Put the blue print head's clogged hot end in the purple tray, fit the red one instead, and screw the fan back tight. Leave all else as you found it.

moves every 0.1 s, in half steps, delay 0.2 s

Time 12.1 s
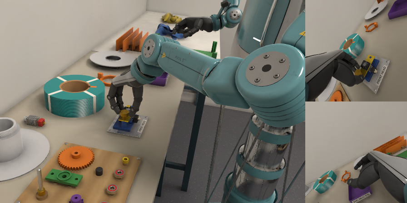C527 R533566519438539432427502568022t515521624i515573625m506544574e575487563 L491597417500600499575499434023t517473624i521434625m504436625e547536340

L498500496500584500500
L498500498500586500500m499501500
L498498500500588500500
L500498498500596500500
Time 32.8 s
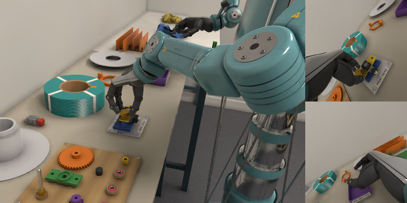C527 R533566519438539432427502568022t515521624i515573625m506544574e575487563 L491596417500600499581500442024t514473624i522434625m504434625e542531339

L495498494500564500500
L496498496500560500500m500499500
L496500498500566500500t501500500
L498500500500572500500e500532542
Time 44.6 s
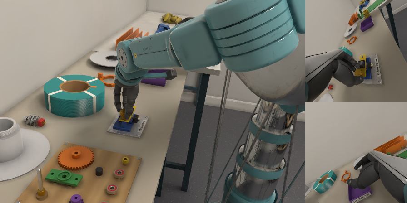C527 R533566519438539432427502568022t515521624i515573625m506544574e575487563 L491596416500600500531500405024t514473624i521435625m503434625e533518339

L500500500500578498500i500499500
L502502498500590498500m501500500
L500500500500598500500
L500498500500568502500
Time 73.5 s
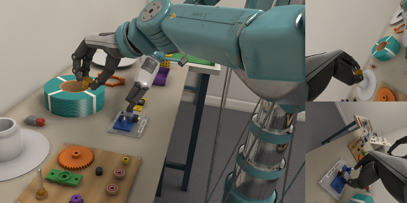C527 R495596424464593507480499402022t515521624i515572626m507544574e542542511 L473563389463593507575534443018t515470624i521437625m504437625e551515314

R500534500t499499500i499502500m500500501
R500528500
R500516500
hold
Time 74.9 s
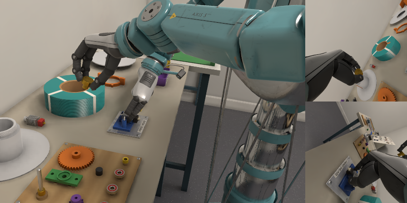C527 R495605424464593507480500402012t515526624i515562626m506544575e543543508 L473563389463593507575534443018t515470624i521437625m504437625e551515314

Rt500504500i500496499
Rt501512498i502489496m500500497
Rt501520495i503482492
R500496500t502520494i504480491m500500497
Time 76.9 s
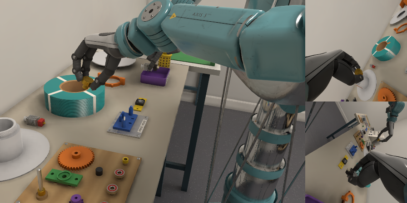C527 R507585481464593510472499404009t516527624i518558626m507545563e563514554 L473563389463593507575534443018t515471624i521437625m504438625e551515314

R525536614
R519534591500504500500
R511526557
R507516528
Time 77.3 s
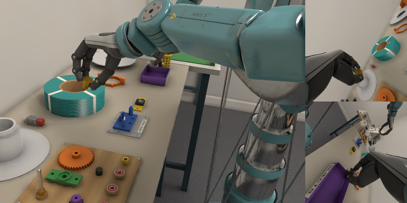C527 R512592506464593512469500405009t516527624i518558626m507545563e572499561 L473563389463593507575534443018t515471624i521437625m504438625e551515314

R501508512
R501504506t504521493i501479491
R500502504
hold
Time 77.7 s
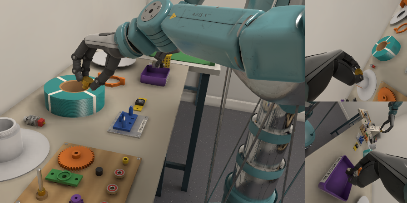C527 R514595512465593512467500405009t517527624i517558626m507545563e573497562 L473563389463593507575534443018t515471624i521437625m504438625e551515314

hold
hold
hold
R500516500t500521493i504480492
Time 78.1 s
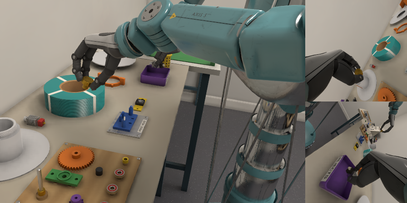C527 R514595512465593512467500405009t519527624i516558625m507545563e573497562 L473563389463593507575534443018t515471624i521437625m504438625e551515314

R500532500
R500542500
R500544500t501520494i498478491
R500540500
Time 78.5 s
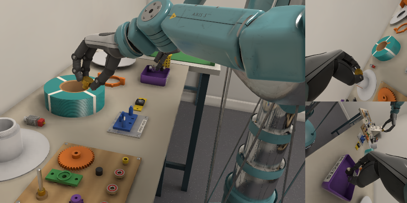C527 R514599512465593512468500405008t517528624i522559626m507545563e572500561 L473563389463593507575534443018t515471624i521437625m504438625e551515314

R500532500t505520494i496477490
R500518500t508520494i494478489
R500508500
Rt509521493i501480491
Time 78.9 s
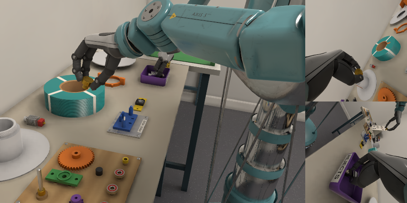C527 R514607512464593512468500405008t513528624i521558626m507545563e571506560 L473563389463593507575534443018t515471624i521437625m504438625e551515314

hold
hold
R502502500500500500500t504523493i495479490
hold
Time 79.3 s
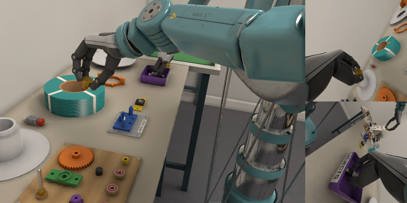C527 R513607512464593512468499405009t518526624i526556626m507545563e571507559 L473563389463593507575534443018t515471624i521437625m504438625e551515314

Rt506523493i495479490
hold
Ri500480491
Ri503483493
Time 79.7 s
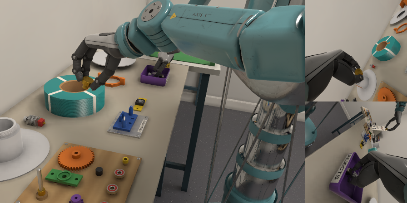C527 R513607512464593512468499405010t518526624i516557625m507545563e572507559 L473563389463593507575534443018t515471624i521437625m504438625e551515314

hold
R500500500t502523493i501481492
hold
hold
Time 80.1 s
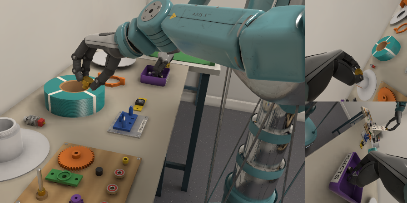C527 R513607512464593512468500405009t521527624i516558625m507545563e572507559 L473563389463593507575534443018t515471624i521437625m504438625e551515314

Rt500521493
R500500500
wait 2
Rt499521493
Rt499517495i503484494
R502502500t499506498i501494498
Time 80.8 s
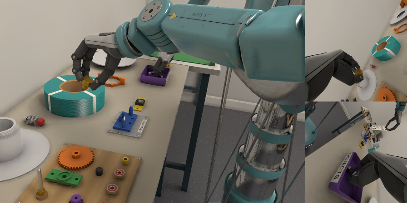C527 R513607512464593512468500405009t521528624i516558626m507545563e571507559 L473563389463593507575534443018t515471624i521437625m504438625e551515314

R502504502502498500500t500499500i500501500
R502504502502500498500t501499500
R500500502t501498500i500501500 Lt500487497m501505498
R500490500498502500500t501498500i500501500
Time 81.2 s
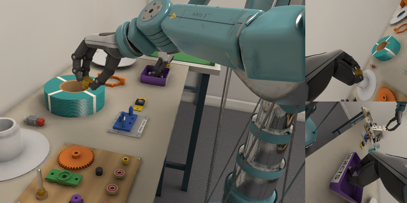C527 R514607512464593512468500405011t520527624i515560626m507545563e571507559 L473563389463593507575534443018t515471624i521437625m504438625e551515314

R500480500t500495500i500505499m500500501
R502472500t497491500i499513499m500498504
R500466500t496491500i500514500m500499503
R498462498t496496500m500499507
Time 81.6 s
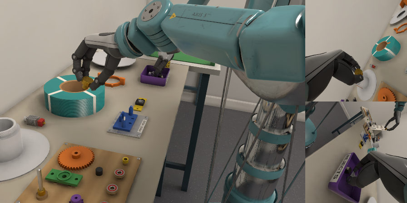C527 R514604512465593512467500406016t521523624i516563625m507545564e572505560 L473563389463593507575534443018t514471625i521437625m504438625e551515314

R495458494t497500500i500504500m500500506
R484446481500502500500m500500506
R467436465500504500500m500500504 Lt502486496
R449440445500506500500t499501500
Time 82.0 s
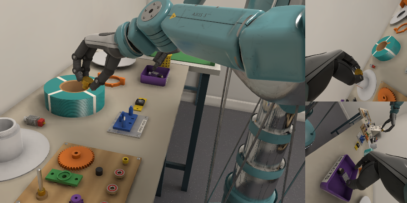C527 R513596511465593512467500406027t517517624i515576625m507543571e573499561 L473563389463593507575534443018t514471625i521437625m504438625e551515314

R433452430500508500500 Lt502485496
R426466421500508500500
R422476417500508500500
R420486417500508500500
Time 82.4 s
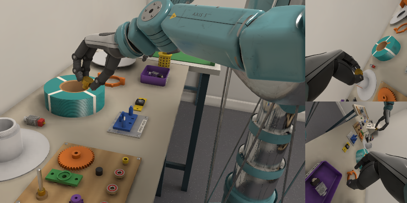C527 R501584499465593514462500407026t516518624i515576625m507543574e569501560 L473563389463593507575534443018t515471625i521437625m504438625e551515314

R420492417500510500500
R424494419500508502500
R428496422500506502500
R444498441500504502500
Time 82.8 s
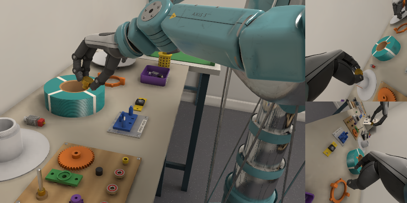C527 R485582481467593516457500410026t515518624i515576625m507543574e556515551 L473563389463593507575534443018t515471625i521437625m504438625e551515314

R464500461
R484500483
R495500494
R500500500500502500500
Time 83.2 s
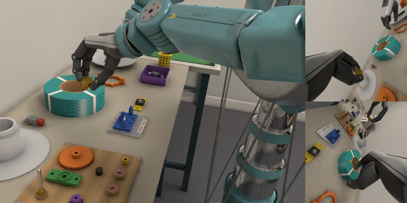C527 R474581470467593517455500411026t515518624i515576625m507543574e545524539 L473563389463593507575534443018t515471625i521437625m504438625e551515314

hold
hold
B501502504
B504510516
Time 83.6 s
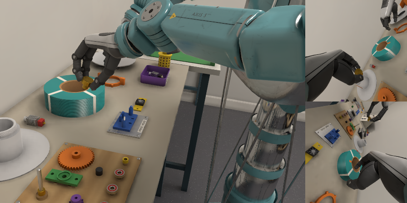C527 R474581470467593518454500411026t515518624i515576625m507543574e545524538 L473563389463593507575534443018t515471625i521437625m504438625e551515314

B509521534
B512531550
B514537559
R500500498 B514537559
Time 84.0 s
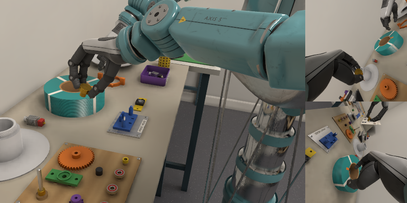C527 R470581456465593515460500408026t515518624i515576625m507543574e538524531 L474563375463593504579534449018t515471625i521437625m504438625e556515308

B513532552
B510524538
B505512520
hold
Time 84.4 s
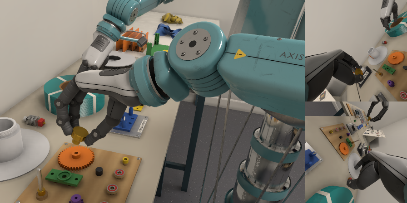C527 R463581417464593509476501403026t515518624i515576625m507543574e517524503 L480564338462593498586534463018t515471625i521437625m504438625e573515286

hold
hold
hold
hold
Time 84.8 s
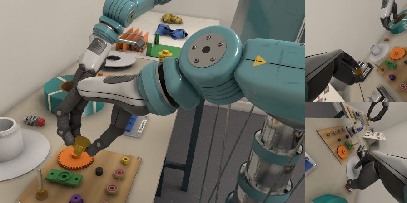C527 R463581413463593508478500402026t515518624i515576625m507543574e513524497 L482563335462593497587534464018t515471625i521437625m504438625e577515282

hold
hold
hold
R498500500
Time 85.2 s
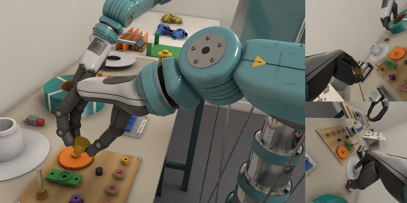C527 R463581413463593508478500402026t515518624i515576625m507543574e514524497 L482563334462593497587534464018t515471625i521437625m504438625e577515282

R486500502
R467502503
R439506502
R416514502
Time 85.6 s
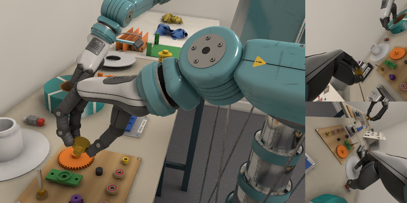C527 R459582413463593509478500402026t515518624i515576625m507543574e513524496 L482563334462593497587534464018t515471625i521437625m504438625e577515282

R404526504
R406540505
R418556505500498500500
R434564505
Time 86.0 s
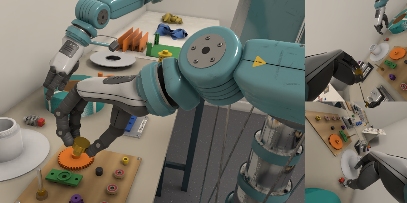C527 R443586414464593508478500402026t515518624i515576625m507543574e508523489 L482563334462593497587534464018t515471625i521437625m504438625e577515282

R457554503
R477538502
R492520501
R498508502
